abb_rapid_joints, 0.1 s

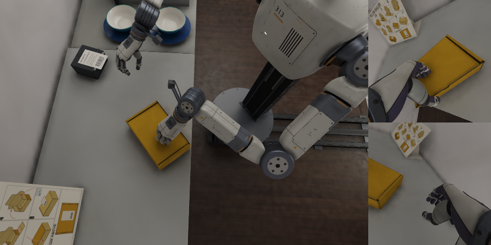R joints 44 69 -53 115 48 -53 53, 551 -299 934, 10 16 -98, 99 -1 10, 30, tips 15 25 125, 21 70 125, 4 69 125, -13 70 122, -27 72 109. L joints 55 14 -67 95 29 -92 65, 550 -11 879, -14 0 -99, -99 1 14, 70, tips 15 -4 125, 21 -91 125, 4 -89 125, -13 -90 122, -27 -90 109. Torso joints 707. Base. Camera 662 229 1728, -19 -26 -95, -83 55 1
T_ROB_R: MoveAbsJ [43.7,69.4,-52.9,115.0,47.7,-53.3,52.8], vmax, fine, tool0;
T_ROB_R: g_MoveTo 29.9;
T_ROB_R: Set_thumb [15.1,24.6,124.6];
T_ROB_R: Set_index [20.6,69.5,125.5];
T_ROB_R: Set_middle [4.2,69.4,125.5];
T_ROB_R: Set_ring [-12.7,69.7,121.5];
T_ROB_R: Set_little [-27.2,71.8,109.1];
T_ROB_L: MoveAbsJ [54.9,14.5,-67.1,95.0,29.5,-91.9,65.1], vmax, fine, tool0;
T_ROB_L: g_MoveTo 70.4;
T_ROB_L: Set_thumb [15.3,-4.5,124.5];
T_ROB_L: Set_index [21.5,-90.7,125.3];
T_ROB_L: Set_middle [4.3,-89.1,125.5];
T_ROB_L: Set_ring [-12.7,-89.6,121.8];
T_ROB_L: Set_little [-26.9,-89.9,108.9];
Set_torso [707.5];
Set_base [0.0,0.0,0.0];

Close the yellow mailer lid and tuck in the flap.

T_ROB_R: MoveAbsJ [37.6,66.8,-52.3,118.5,18.5,-62.3,73.5], vmax, fine, tool0;
T_ROB_R: g_MoveTo 30.1;
T_ROB_R: Set_thumb [15.1,24.4,124.6];
T_ROB_R: Set_index [20.6,69.6,125.5];
T_ROB_R: Set_middle [3.4,69.6,125.8];
T_ROB_R: Set_ring [-12.6,69.9,122.1];
T_ROB_R: Set_little [-27.3,71.8,109.1];
T_ROB_L: MoveAbsJ [55.3,14.4,-66.6,95.0,30.3,-92.5,64.7], vmax, fine, tool0;
T_ROB_L: g_MoveTo 70.8;
T_ROB_L: Set_thumb [15.4,-3.8,124.4];
T_ROB_L: Set_index [21.7,-91.9,125.2];
T_ROB_L: Set_middle [4.2,-88.6,125.9];
T_ROB_L: Set_ring [-12.6,-89.8,121.8];
T_ROB_L: Set_little [-27.2,-91.9,108.9];
Set_base [0.0,0.1,0.0];
